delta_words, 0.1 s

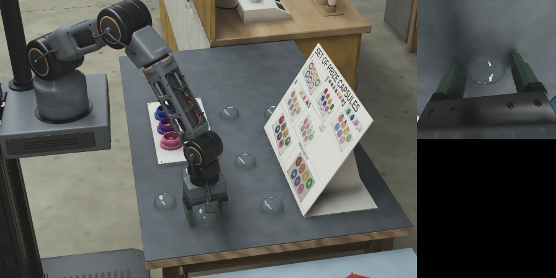R -31 1072 1314, 0 100 0, -95 0 -32, 75. Base. Camera 1084, -1 55 84, 100 2 0

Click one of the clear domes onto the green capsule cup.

R close 21 B500500500
